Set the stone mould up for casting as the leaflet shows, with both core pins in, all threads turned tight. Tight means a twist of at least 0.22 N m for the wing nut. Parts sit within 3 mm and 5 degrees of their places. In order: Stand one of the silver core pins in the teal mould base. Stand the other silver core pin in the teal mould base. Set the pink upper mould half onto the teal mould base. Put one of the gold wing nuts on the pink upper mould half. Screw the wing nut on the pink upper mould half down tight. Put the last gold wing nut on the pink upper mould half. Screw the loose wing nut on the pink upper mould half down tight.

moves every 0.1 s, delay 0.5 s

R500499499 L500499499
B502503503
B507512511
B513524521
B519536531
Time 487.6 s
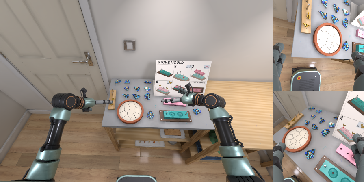C552 R551650364445559559578511562126t500425646i512574647m488574647e585627251 L443656351535583544592461501126t500575645i512426647m488426647e416629249

B524546539
B527553545
B529557549
B528556549
B528555548
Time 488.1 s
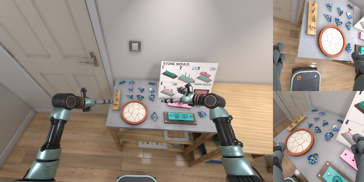C552 R550650365444558559578511562126t500425646i512574647m488574647e584627251 L442656352534583545592461501126t500575645i512426647m488426647e415630250

B525550544
B522542537
B516531528
B511521519
hold
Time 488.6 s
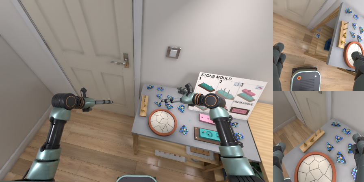C552 R551650364445559559578511562126t500425646i512574647m488574647e589627247 L444657351535583544592460501126t500575645i512426647m488426647e420629248

hold
hold
hold
hold
hold
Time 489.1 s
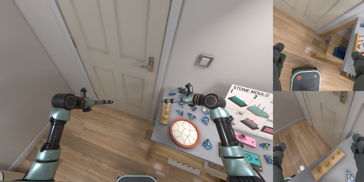C552 R552650364445559559578510562126t500425646i512574647m488574647e588627249 L444657350535583544592460501126t500575645i512426647m488426647e419629247

hold
hold
hold
hold
hold
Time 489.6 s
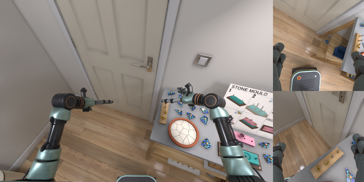C552 R551650365445559559578511562126t500425646i512574647m488574647e585627251 L443656351535583544592461501126t500575645i512426647m488426647e415629249

R499499500502498496500t500508500i500492500m500492500
R499500501504496492500t500512500i500488500m500488500
R500502502506493487500t500511500i500489500m500489500
R501504502507491484500t500509499i500490499m500490499
R502507502507489483500t500507500i500489500m500489500
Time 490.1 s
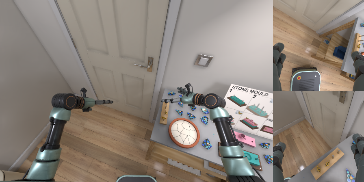C552 R551650364445559559578511562126t500425646i512574647m488574647e585627251 L443656351535583544592461501126t500575645i512426647m488426647e416629249

R502510503507489482500t500506500i500489500m500489500
R501513504507489482500t500506500i500488500m500488500
R501515504506489482500t500507500i500489500m500489500
R501517503506488482500t500507500i500489500m500489500
R502518503506488483500t500508500i500488500m500488500
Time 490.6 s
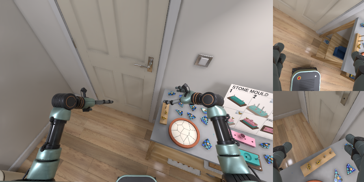C552 R552652366450564559570490571102t500439646i512559647m488559647e583628252 L443656351535583544592461501126t500575645i512426647m488426647e416629249

R502520504505488483500t500508500i500488500m500488500
R502520504505488483500t500509500i500488500m500488500
R502521504505488482500t500509500i500489500m500489500
R502522503504488482500t500509500i500495500m500495500
R502523504503487482500t500512500i500495500m500495500
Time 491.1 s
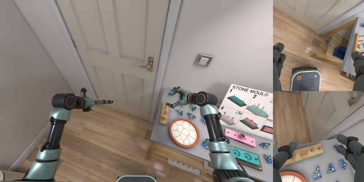C552 R553660368460572557545461580076t500449646i512542647m488542647e577629255 L443656351535583544592461501126t500575645i512426647m488426647e416629249

R501522504503487483500t500512500
R501521504503487483500t500503499i500495499m500495499
R501521503503486483500t500510497i500490497m500490497
R502519503502486483500t500504499i500498499m500498499
R502518502501486483500t500511498i500495499m500495499
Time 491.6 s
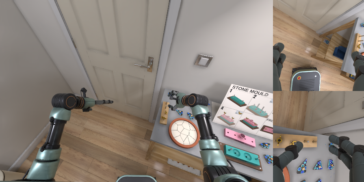C552 R554672370471578555511445583049t500462646i512528647m488528647e570630258 L443656351535583544592461501126t500575645i512426647m488426647e416629249

R502517503501486484500t500500501i500505501m500505501
R501516502501486484500t500498501i500505501m500505501
R501513502501486483500
R501511501500486483500
R500507501499488486500
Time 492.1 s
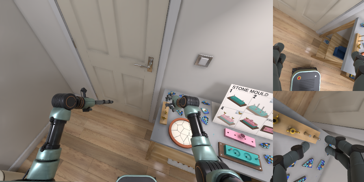C552 R555684373483583553472444578029t500474644i512521645m488521645e564630262 L443656351535583544592461501126t500575645i512426647m488426647e416629249

R500505501499490488500
R500502500500493492500
R500501499500496496500
R501499499500498498500
R501499499
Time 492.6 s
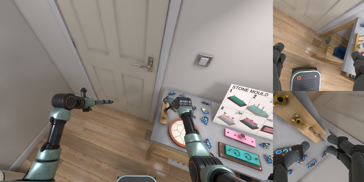C552 R556692374495586551438457566034t500474645i512525646m488525646e559629265 L443656351535583544592461501126t500575645i512426647m488426647e416629249

hold
hold
hold
hold
R500498498
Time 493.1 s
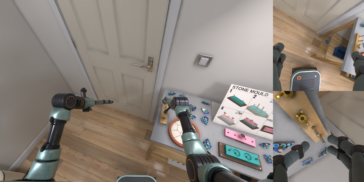C552 R556693375499587550428465560034t500474645i512525646m488525646e556628267 L443656351535583544592460501126t500575645i512426647m488426647e416629249

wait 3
R500503503t500508500i500492500m500492500
R499507506499500500500t500511500i500489500m500489500
R499510505t500511500i500489500m500489500
R500510503t500502500i500499500m500499500
R500511500t500505498i500496499m500496499
R500508500t500501500i500499500m500499500
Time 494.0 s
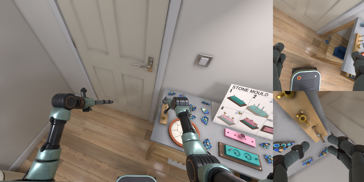C552 R556693375499587550428465560034t500474645i512525646m488525646e556628267 L443656351535583544592461501126t500575645i512426647m488426647e416629249

R500506499t500504499i500496499m500496499
R501503499t500505499i500496499m500496499
R501502499t500501501i500498501m500498501
Rt500500501i500500501m500500501
Rt500498501i500500501m500500501
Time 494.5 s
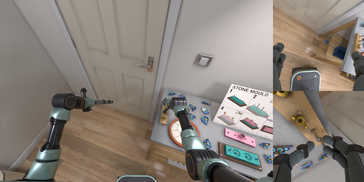C552 R556698377499587549428465560015t500484645i512516646m488516646e556626271 L443656351535583544592460501126t500575645i512426647m488426647e416629249

hold
hold
R500499498
Rt500502501i500495498
R500499499
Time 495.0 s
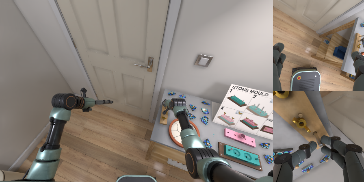C552 R556701377499587549428465560008t500488645i512513646m488513646e556626272 L443656351535583544592460501126t500575645i512426647m488426647e416629249

Rt500503500i500495498
Rt500503500i500495498
Rt500503499
Rt500505499i500495498
Rt500505499i500495498
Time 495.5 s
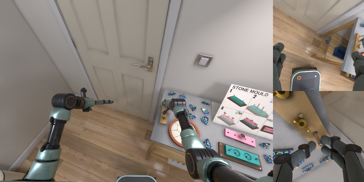C552 R556701377499587549428465560008t500487645i512512646m488512647e556626272 L443656351535583544592460501126t500575645i512426647m488426647e416629249

Rt500505499
Rt500505498
hold
hold
R500493499
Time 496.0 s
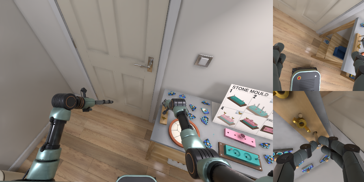C552 R556701377499587549428465560003t500489646i512507645m488512647e556626272 L443656351535583544592461501126t500575645i512426647m488426647e416629249

R501486498500501500500
R509478492498508501500
R519472484497515501500
R532475474496518501500
R542482465496518501500
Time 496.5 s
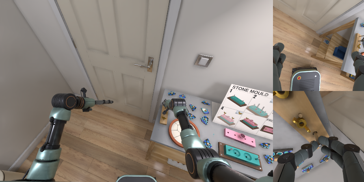C552 R556701377499587549428465560002t500491646i512507645m488512647e556626272 L443656351535583544592461501126t500575645i512426647m488426647e416629249

R549487460497517501500
R549491460498514500500
R550493460499513500500
R548494461499512500500
R550495459499511500500
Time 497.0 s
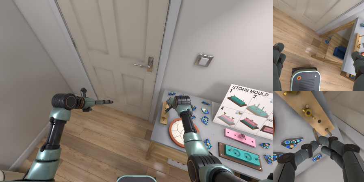C552 R563690371506589545440467573002t500491646i512507645m488512647e559629265 L444656351535583544592460501126t500575645i512426647m488426647e416629249

R548496461499511499500
R549497460499511499500
R550498460500511500500
R550499459500511500500
R549499459500511499500
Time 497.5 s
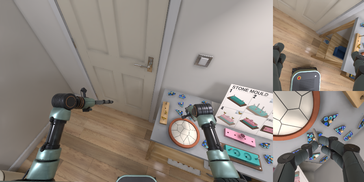C552 R590686350517591539462469587002t500491646i512507645m488512647e578630247 L443656351535583544592460501126t500575645i512426647m488426647e416629249

R548500460500510499500
R549500459500511499500t500498500i500497499
R548501460500512499500t500497501
R548502461501512498500
R549503460501513498500
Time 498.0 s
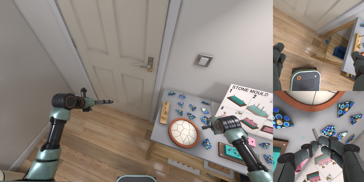C552 R616685329525591534480470593002t500491646i512507645m488512647e605617230 L443656351535583544592460501126t500575645i512426647m488426647e416629249

R548504460501514498500
R542506464502515498500
R534506471502514497500
R523505480502511497500
R513503488501508498500
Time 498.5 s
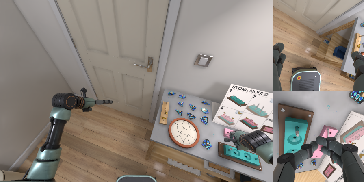C552 R642685308533590529499470595000t500491645i512503643m488512647e625592223 L443656352535583544592461501126t500575645i512426647m488426647e416629249

R504501494
hold
R499499499
hold
hold
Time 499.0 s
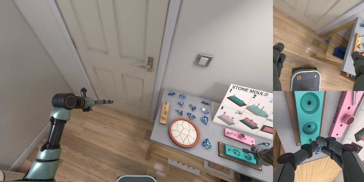C552 R663689292543588522520466592000t500491645i512503643m488512647e630581223 L443656352535583544592461501126t500575645i512426647m488426647e416629249

Rt500490503i500509504m500509503
Rt500472507i500528509m500525505
Rt500454505i500556507m500540504
Rt500447498i500555502m500552497
Rt500461495i500537498
Rt500477494i500522495m500524495
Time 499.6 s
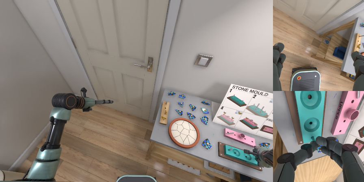C552 R664689290544587521524466591000t500491645i512503643m488512647e629582222 L443656352535583544592461501126t500575645i512426647m488426647e416629249

Rt500490496i500514495m500510497
Rt500495498i500510497
Rt500502499i500501498m500497500
R499496500499499501500t500511500i500489500m500488500
R499494501498498502500t500512500i500489500
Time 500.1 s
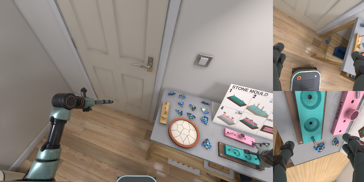C552 R664689290544587521523466591109t500435649i512560651m488564649e629582222 L443656352535583544592461501126t500575645i512426647m488426647e416629249

R498491504496496504500t500511499i500490499m500490499
R498490507495495505500t500507499i500490499m500490499
R497490512495494505500t500506500i500490500m500489500
R496492515495495505500t500505500i500488500m500488500
R495492518495494506500t500506500i500488498m500487497
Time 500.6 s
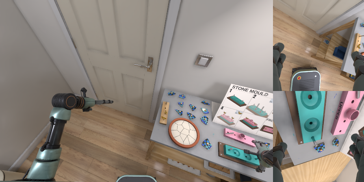C552 R664689290543588521523467591121t500430646i512569647m488568647e630582222 L443656352535583544592461501126t500575645i512426647m488426647e416629249

R494493520495494506500t500507500i500489495m500488493
R494495522495494506500t500508500i500488489m500487488
R494496524495494506500t500509499i500487486m500488487
R493497525495494506500t500509496i500489489m500489491
R493498526496494505500t500509492i500490494m500490495
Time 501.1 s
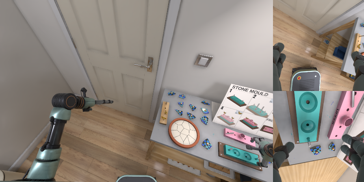C552 R663685295534592517517476596091t500443646i512552647m488551647e632578227 L443656352535583544592461501126t500575645i512426647m488426647e416629249

R493499526496494505500t500509488i500490498m500491498
R493500524496494505500t500512487i500489499m500494499
R493502524496494506500t500510491i500494500m500495500
R494503522496494506500t500508496i500495500m500495500
R495503519496494506500t500506499
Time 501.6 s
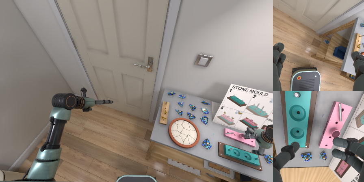C552 R660683308522597511509487599058t500455645i512531633m488530632e627591233 L443656351535583544592461501126t500575645i512426647m488426647e416629249

R495504516497494506500t500505500
R496504513497494505500t500506500m500501500
R497504508498495504500t500504499i500499499m500499499
R498502504499497503500t500503500i500499500m500499500
R499501501499498502500t500501500
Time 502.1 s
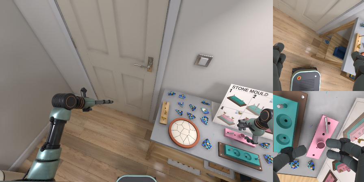C552 R656685321510599505499495600032t500471629i512520631m488521631e618603249 L443656351535583544592461501126t500575645i512426647m488426647e416629249

Rt500502499i500498499m500497499
Rt500501500i500500499m500499500
R499498499t500502500i500501500m500501500
Rm500501501
hold
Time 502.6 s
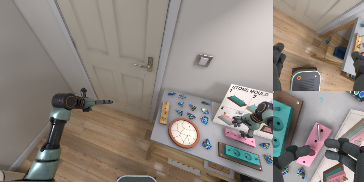C552 R655687327500600501490499599023t500478629i512518630m488518630e613605262 L443656351535583544592461501126t500575645i512426647m488426647e416629249

hold
hold
R499498499
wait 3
R499501499 L499502499
R499508499e499509500 L499508499e500509501
R499516499e500519500 L499517499e500518501
R499522499e500524500 L499523499e500524501
R499523499e499523502 L499524499e501523501
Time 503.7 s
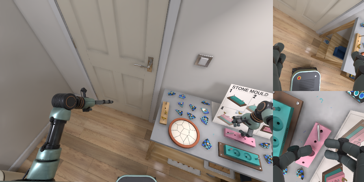C552 R654687328500600500489500599020t500480629i512518630m488518631e613605264 L443656351535583544592461501126t500575645i512426647m488426647e416629249

R499521499e499521501 L499521499e501521501
R499516499e501520499 L499516499e500520502
L499507499
hold
hold
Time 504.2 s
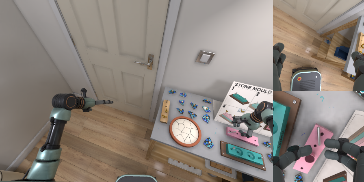C552 R654688327500600500489500599020t500480629i512518630m488518631e613604264 L443657351535583544592461501126t500575645i512426647m488426647e416628249

hold
hold
R495506499
R492513499
R493515499
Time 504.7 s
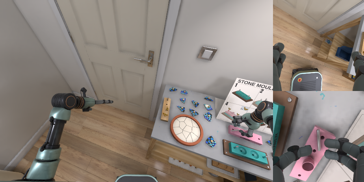C552 R654687327500600500489500599020t500480629i512518630m488518631e613605263 L443656351535583544592461501126t500575645i512426647m488426647e416629249

R496513500
R498510499
R498508499
R499506499
R500503499
hold
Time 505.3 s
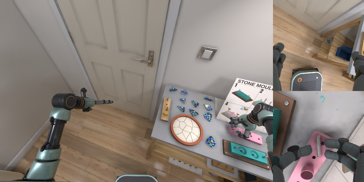C552 R652692327499600500489500599020t500480629i512518630m488518631e611606265 L443656351535583544592461501126t500575645i512426647m488426647e416629249

hold
Rm500501500
R499500499500501500500t500501500i500499500m500499500 L500499499
Rt500505500i500495500m500495500
hold
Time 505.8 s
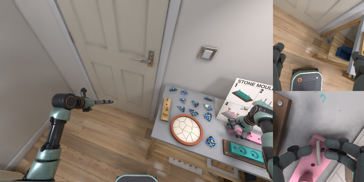C552 R652696328500600500489500599020t500480629i512518630m488517630e609607268 L443656351535583544592461501126t500575645i512426647m488426647e416629249

Ri500495500
Rt500503500i500495500m500496500
Rt500503501m500496501
Ri500495501m500496501
Rt500503500i500495500m500496500
